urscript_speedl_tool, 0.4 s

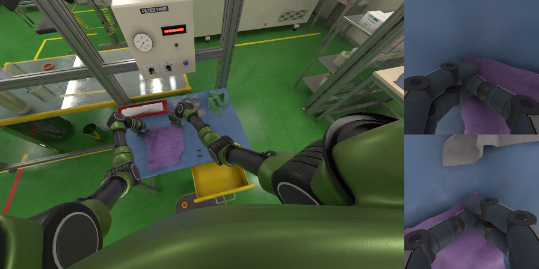R -171 849 524, -3 99 11, 100 3 -2, 0, tips 0 -1 142, 12 -1 145, -12 0 143. L -398 848 451, -1 100 5, 92 -1 40, 0, tips 0 -1 142, 12 -3 144, -12 0 145. Base. Camera 1664, 0 88 47, 100 0 0

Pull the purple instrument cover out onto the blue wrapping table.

speedl(in_tool([0.005, 0.028, 0.000, 0.00, 0.00, 0.00]), a=5) # right
rq_move(255) # right
set_thumb([0.000, 0.000, 0.000]) # right
set_index([0.000, 0.000, 0.000]) # right
set_middle([0.000, 0.000, 0.000]) # right
speedl(in_tool([0.000, 0.000, 0.000, 0.00, 0.00, 0.00]), a=5) # left
rq_move(255) # left
set_thumb([0.000, 0.000, 0.000]) # left
set_index([0.000, 0.000, 0.000]) # left
set_middle([0.000, 0.000, 0.000]) # left
set_base([0.000, 0.000, 0.000])
